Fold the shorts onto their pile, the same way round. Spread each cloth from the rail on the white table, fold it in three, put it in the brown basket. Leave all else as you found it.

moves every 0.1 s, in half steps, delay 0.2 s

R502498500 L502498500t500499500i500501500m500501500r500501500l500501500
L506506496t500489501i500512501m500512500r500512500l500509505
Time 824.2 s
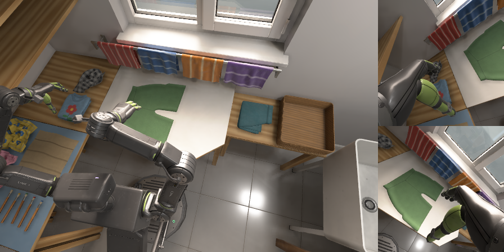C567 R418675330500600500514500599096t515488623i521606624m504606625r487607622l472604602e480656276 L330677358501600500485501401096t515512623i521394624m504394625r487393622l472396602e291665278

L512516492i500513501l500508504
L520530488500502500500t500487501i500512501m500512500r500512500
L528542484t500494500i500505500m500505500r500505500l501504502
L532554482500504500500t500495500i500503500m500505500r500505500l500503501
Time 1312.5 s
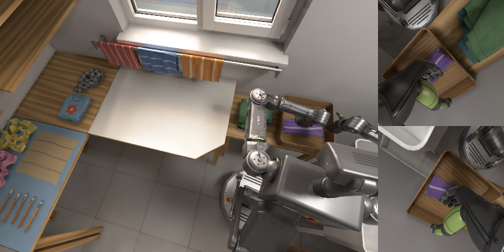C567 R683750361529543585488590458060t515509624i521584625m504585625r488585622l473587609e723701282 L640749375528544585512410542060t515491624i521416625m504416625r487415622l472413609e564701367

R480466512523506492500 L479466520523504492500
R481466514525506491500 L477466523525504491500
R478468512525504491500 L477468523525504491500
R478470512525504491500 L477470523525504491500
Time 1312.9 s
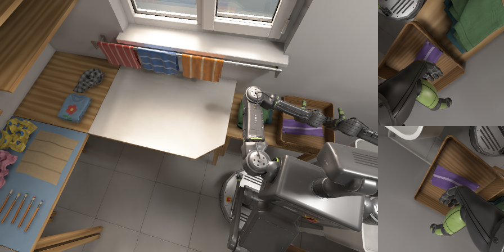C567 R680742364534525591492597476060t515509624i521584625m504585625r488585622l473587609e721701285 L636741380534525591507403524060t515491624i521416625m504416625r487415622l472413609e557698367

R476472513524504489500 L475472523525506491500
R478476512523504492500e480496526 L475474523523506492500
R478478510519504493500e480496526 L477478521519504493500
R483482507515504494500 L481484515515502494500
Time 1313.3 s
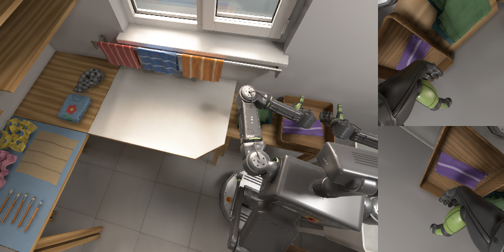C567 R676736367538508592498600492060t515509624i521584625m504585625r488585622l473587609e718701289 L632735385538508592502400508060t515491624i521416625m504416625r487415622l472413609e551697368

R488488503512502497500 L488490508512502497500
R494492502 L495490504
R498498499502500499500
L499498498
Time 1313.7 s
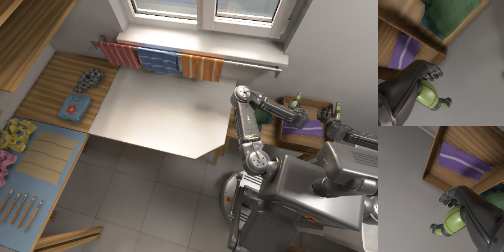C567 R673732369540497592501600503060t515509624i521584625m504585625r488585622l473587609e715701293 L629732388540497592499400497060t515491624i521416625m504416625r487415622l472413609e545696367

hold
hold
hold
L499500498
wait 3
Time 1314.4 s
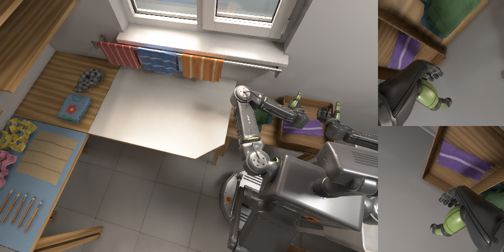C567 R673733369540497592501600503060t515509624i521584625m504585625r488585622l473587609e715701294 L629732388540497592499400497060t515491624i521416625m504416625r487415622l472413609e545696367

B499502500
B497506501
B495513502
B491520504
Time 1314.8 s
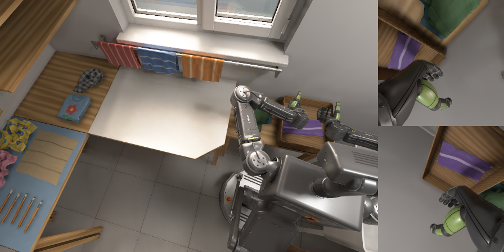C567 R672733369540497592501600503060t515509624i521584625m504585625r488585622l473587609e714701294 L628732388540497592499400497060t515491624i521416625m504416625r487415622l472413609e543696367

B488526505
B485532506
B483538507
B480544508
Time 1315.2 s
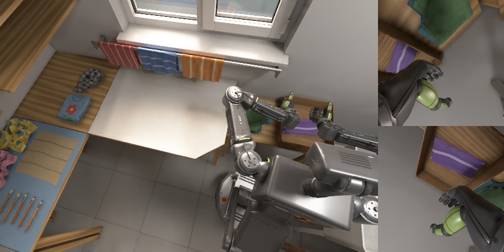C567 R658733370538497592501600503060t515509624i521584625m504585625r488585622l473587609e701701295 L614732388538497592499400497060t515491624i521416625m504416625r487415622l472413609e530696366

B478549509
B476552510
B475556510
B473559511
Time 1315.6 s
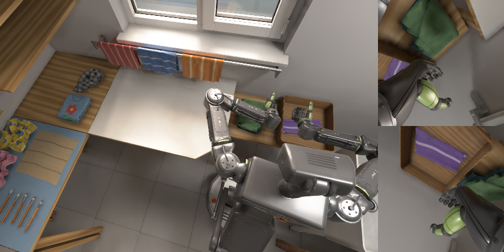C567 R632733371536497593501600503060t515509624i521584625m504585625r488585622l473587609e677701298 L587732388536497593499400497060t515491624i521416625m504416625r487415622l472413609e504696364

B472561512
B471563512
B471564511
B471564512
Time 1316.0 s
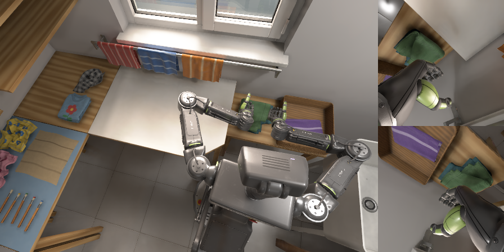C567 R598733371533497594501600503060t515509624i521584625m504585625r488585622l473587609e646701300 L553732387532497595499400497060t515491624i521416625m504416625r487415622l472413609e470696360

B471564512
B472563512
R502498498 B472561511
B473558511
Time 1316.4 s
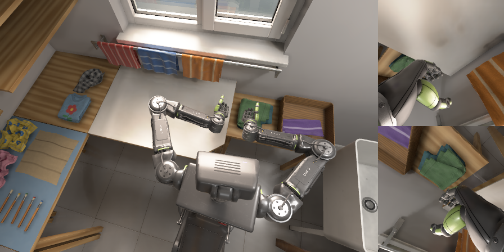C567 R563733371529497596501600503060t515509624i521584625m504585625r488585622l473587609e614701301 L517732385529497596499400497060t515491624i521416625m504416625r487415622l472413609e436696354

B475555510
B477551509
B479547508
B481541508
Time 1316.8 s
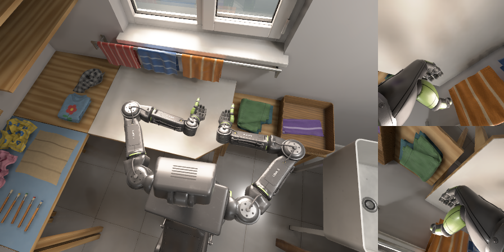C567 R532732369526497596501600503060t515509624i521584625m504585625r488585622l473587609e585701300 L486732382526497597499400497060t515491624i521416625m504416625r487415622l472413609e406696349

B484536507
B486530506
B489524504
B492518503
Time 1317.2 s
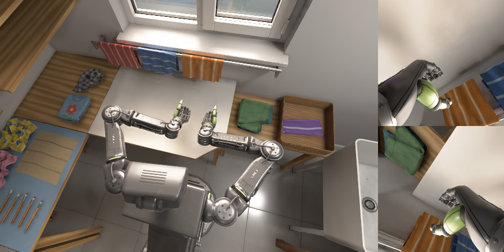C567 R512733367524497597501600503060t515509624i521584625m504585625r488585622l473587609e567701300 L465732379524497597499400497060t515491624i521416625m504416625r487415622l472413609e386696344

B495511502
hold
hold
hold
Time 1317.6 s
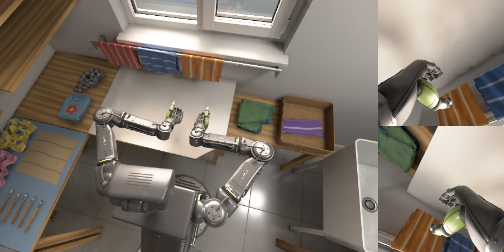C567 R505732366524497597501600503060t515509624i521584625m504585625r488585622l473587609e561701299 L458732378523497597499400497060t515491624i521416625m504416625r487415622l472413609e380696343

hold
hold
R501500508504500498500 L501500508504500500500
R506504522508500497500 L506504522508500497500
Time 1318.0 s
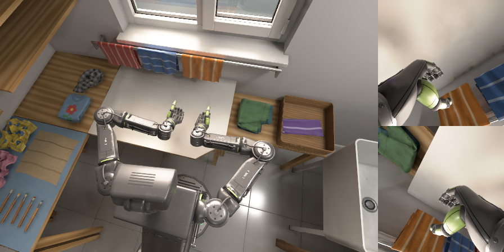C567 R506733366524497597501600503060t515509624i521584625m504585625r488585622l473587609e561701299 L459732378523497597499400497060t515491624i521416625m504416625r487415622l472413609e380696343

R509508533514500497500 L509508535514500497500
R510510545518500496500 L512510545518500496500
R513512551520500496500 L513512553520500494500
R513512555522500494500 L514514559522502494500
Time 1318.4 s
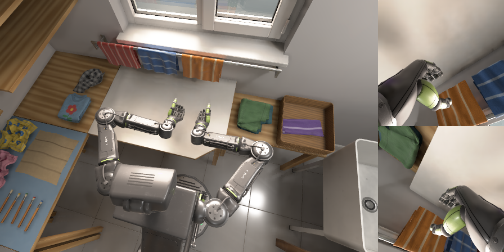C567 R508734374524487596503599513060t515509624i521584625m504585625r488585622l473587609e560704300 L461733386523487597497401488060t515491624i521416625m504416625r487415622l472413609e381699343

R514514559524500494500 L516514561524502496500
R514514561524498494500 L516514561524502494500
R514514559524498494500 L516514561524500494500
R514514559524500494500 L514512561524500494500
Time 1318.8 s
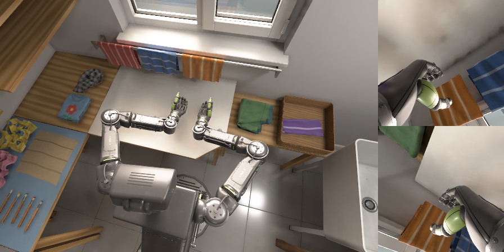C567 R511737387523470592507595530060t515509624i521584625m504585625r488585622l473587609e557709302 L465736399522470593493405471060t515491624i521416625m504416625r487415622l472413609e385705344

R511512553520500494500 L513512555522502496500
R510510547518498496500 L513510549518502496500e528518501
R508508537514498497500 L510508537514500497500
R506504526510500497500 L506504526510500497500
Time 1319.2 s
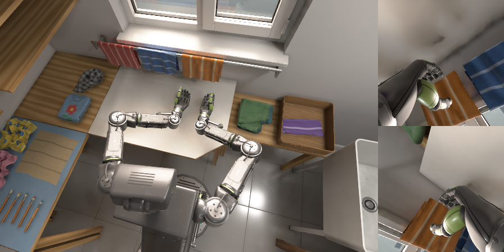C567 R513739398522456587511590543060t515509624i521584625m504585625r488585622l473587609e553713304 L467738411521456587490410457060t515491624i521416625m504416625r487415622l472413609e389710344

R503500512 L503502512506502499500
L500498502
L498498498500500500500
hold
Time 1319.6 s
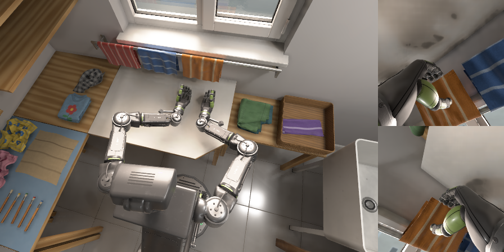C567 R515740403521450584512587548060t515509624i521584625m504585625r488585622l473587609e549716305 L469739416521450584488413451060t515491624i521416625m504416625r487415622l472413609e393713344

R500498498 L500498500
R500502502 L501500506
R503504508502500500500 L499502512
R503508512 L500504520
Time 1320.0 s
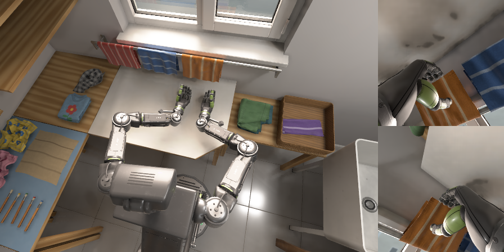C567 R515740404521450584512587548060t515509624i521584625m504585625r488585622l473587609e549716305 L468740416521450584488413451060t515491624i521416625m504416625r487415622l472413609e393713344

R505510516 L500506526
R506510520 L501506530
R508508523500498500500 L503506534
R509504527 L503504536
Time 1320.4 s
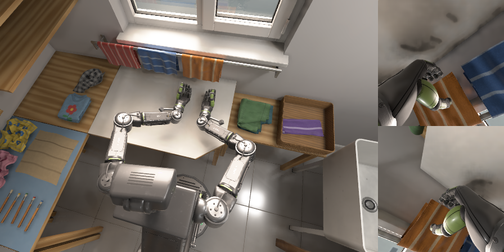C567 R516743408521450584512586549060t515509624i521584625m504585625r488585622l473587609e547718306 L468741422521450584488413451060t515491624i521416625m504416625r487415622l472413609e395714344

R509502527 L503500534
R507498529 L505498534
R507496531 L507498533
R507494531e475494514 L509496531
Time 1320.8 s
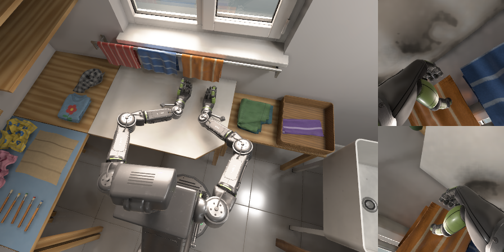C567 R518744414520449584512586549060t515509624i521584625m504585625r488585622l473587609e543719308 L469742431520450584488414451060t515491624i521416625m504416625r487415622l472413609e400715344

R507494528 L507496529
R506494522 L506496522
R503496516 L503496514
hold
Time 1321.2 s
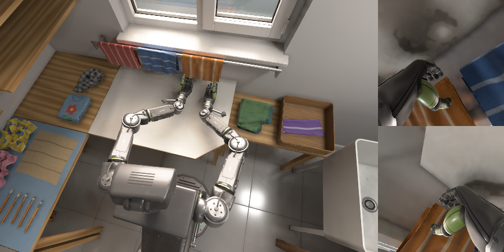C567 R519743421520449584512586549060t515509624i521584625m504585625r488585622l473587609e539718310 L471742438521450584488413451060t515491624i521416625m504416625r487415622l472413609e406716343

L500496500
hold
hold
hold
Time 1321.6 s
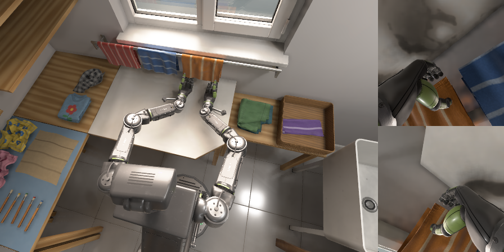C567 R519743422520450584512586549060t515509624i521584625m504585625r488585622l473587609e538718311 L471742439521450584488413452060t515491624i521416625m504416625r487415622l472413609e406716343

hold
Rt500506500i500495500m500495500r500495500l500495500 Lt500494500i500505500m500505500r500505500l500505500
hold
Ri500495500m500495500r500495500 Lt500494500i500505500m500505500r500505500l500504500
Rt500504500i500495500m500495500r500495500l500496500 Lt500495500i500505500m500505500r500505500l500504500
Rt500504500i500495500m500495500r500495500l500496500 Li500505500m500505500r500505500l500504500
Ri500495500m500495500r500494500l500496500 Lt500496500i500505500m500505500r500505500l500504500
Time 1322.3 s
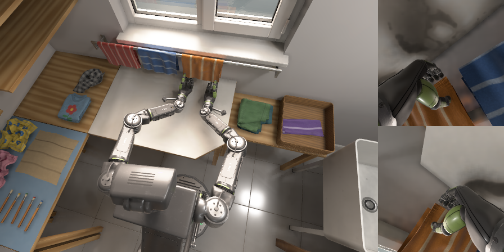C567 R519743422520450584512586549050t515514624i521579625m504579625r488580622l473582609e538718311 L472742438521450584488413452049t515485624i521421625m504421626r487420622l473418609e407716343

Rt500504500i500495500m500495500r500494500l500496500 Lt500497500i500505500m500505500r500505500l500504500
Rt500504500i500495500m500495500r500494500l500496500 Lt500496500i500504500m500505500r500505500l500504500
Rt500504500i500495500m500495500r500494500l500496500 Li500504500m500505500r500505500l500504500
Rt500504500i500495500m500495500r500494500l500496500 Lt500496500i500504500m500505500r500505500l500505500
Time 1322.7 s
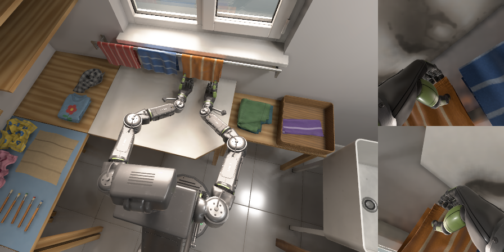C567 R519743422520450584512586549039t515519624i521573625m504573625r488572622l473576609e538718311 L472742438521450584488413452038t515481624i521428625m504427626r487427622l473424609e407716343

Rt500504500i500495500m500495500r500494500l500496500 Lt500496500i500504500m500505500r500505500l500505500
Rt500504500i500495500m500495500r500494500l500495500 Lt499496500i500504500m500506500r500505500l500505500
Rt500504500i500495500m500495500r500494500l500495500 Lt499496500i500504500m500506500r500505500l500505500
Rt500504500i500495500m500495500r500494500l500495500 Lt500496500i500504500m500506500r500505500l500505500
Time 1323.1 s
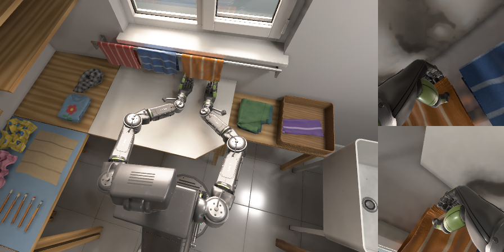C567 R519743422520450584512586549028t515524624i521567625m504567625r488565622l472571609e538718311 L472742439521450584488413452028t516476624i521433625m504434626r487433622l473430609e406716343

Rt500504500i500495500m500495500r500494500l500495500 Lt500496500i500504500m500506500r500505500l500505500
Rt500504500i500495500m500495500r500494499l500495500 Lt500496500i500505500m500506500r500505500l500505500
Rt500505500i500495500m500495500r500494499l500495500 Lt500495500i500505500m500506500r500505500l500505500
Rt500505500i500495500m500495500r500494500l500494500 Lt500495500i500505500m500506499r500505500l500505500
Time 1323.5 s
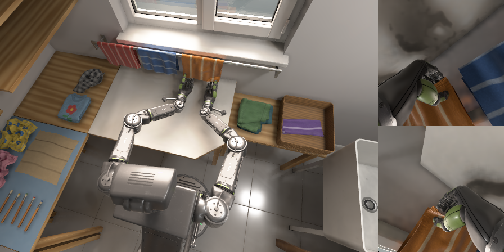C567 R519743422520450584512586549019t515527624i521561625m504561625r488558622l472566609e538718311 L472742439521450584488413452019t515472624i521437625m504440626r487439622l473435609e406716343

Rt499505500i500495500m500495500l500494500 Lt500495500i500505500m500506499r500505500l500505500
Rt499505500i500494500m500495500r500495500l500494500 Lt500495500i500505500m500505500r500505500l500505500
Rt500505500i500494500m500495500r500496500l500494500 Lt500495500i500505500m500504500r500505500l500506500
Rt500505500i500494499m500495500l500494500 Lt500495500i500505500m500504500r500506500l500506500
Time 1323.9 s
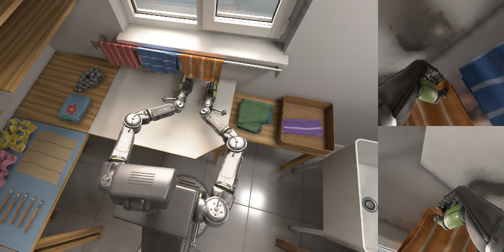C567 R519743422520450584512586549006t515534624i521555626m504554625r488551622l472558609e538718311 L472742439521450584488413452005t515466624i521444625m504448625r487445622l472442609e406716343

Rt500505500i500495499m500495500r500498500l500494500 Lt500495500i500505500r500505500l500506500
Rt500506500m500496500 Lt500495500i500506499
Rt500507500 Lt500493500l500503500
Rt501508498i500496499m500498499 Lt500492499
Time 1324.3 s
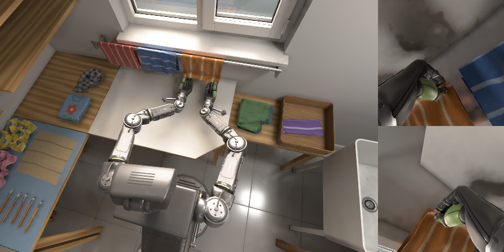C567 R519743422520450584512586549000t515537625i521550626m504549626r488547622l472551610e538718311 L472742439521450584488413452000t515462625i521448626m504452626r487452622l472449610e406716343

Rt502517494i499491496m501495497 Lt500492497i499505498m500503498
Rt503524490i498486494m501492496 Lt501483493i499510496m500506497
Rt502526489i498485494 Lt502476490i498514494m501508496
Lt502474489i498515494m501508496
